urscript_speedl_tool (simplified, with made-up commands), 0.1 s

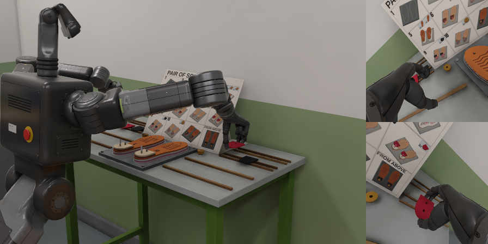R 183 513 1602, 1 100 0, 72 0 69, 59, tips 15 10 124, 24 84 126, 6 84 125, -10 42 56, -22 42 51. L -260 502 1918, 1 100 -1, -69 -1 -72, 73, tips 15 -3 125, 24 -90 126, 7 -91 125, -10 -40 66, -22 -39 60. Base. Camera 582, 0 26 97, 100 1 0

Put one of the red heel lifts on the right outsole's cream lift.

right: speedl(in_tool([0.159, -0.171, -0.017, 0.02, 0.02, -0.02]), a=5)
right: rq_move(139)
right: set_thumb([0.000, 0.000, 0.000])
right: set_index([0.000, 0.000, 0.000])
right: set_middle([0.000, 0.000, 0.000])
right: set_ring([0.000, 0.000, 0.000])
right: set_little([0.000, 0.000, 0.000])
left: speedl(in_tool([-0.174, -0.157, 0.013, 0.00, 0.00, 0.00]), a=5)
left: rq_move(61)
left: set_thumb([0.000, 0.000, 0.000])
left: set_index([0.000, 0.000, 0.000])
left: set_middle([0.000, 0.000, 0.000])
left: set_ring([0.000, 0.000, 0.000])
left: set_little([0.000, 0.000, 0.000])
set_base([0.000, 0.000, 0.00])
